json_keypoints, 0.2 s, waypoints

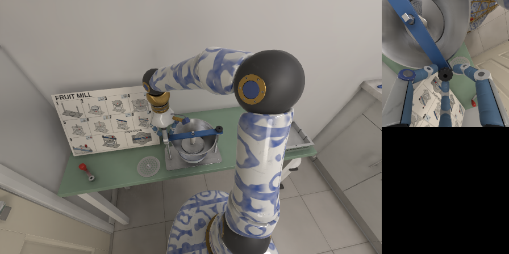R 439 158 1008, -1 0 -100, -49 87 0, 35, tips 0 -26 147, 22 13 147, -22 13 147. Base. Head -11 50. Camera 16 137 1549, 63 -12 -77, -19 -98 0
{"arm": {"points": [440.1, 158.1, 1128.0, 452.4, 133.7, 1008.0, 425.2, 181.9, 1008.1], "thumb": [0.0, -25.7, 146.8], "index": [22.3, 13.0, 146.6], "middle": [-22.1, 12.9, 146.9]}, "base": [0.0, 0.0, 0.000], "head": [-0.190, 0.873]}

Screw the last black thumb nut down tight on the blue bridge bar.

{"arm": {"points": [439.8, 158.0, 1127.8, 461.6, 141.9, 1007.7, 416.0, 172.6, 1007.9], "thumb": [0.0, -25.0, 146.1], "index": [22.3, 13.1, 146.5], "middle": [-21.7, 12.8, 146.4]}, "base": [0.0, 0.1, 0.000]}
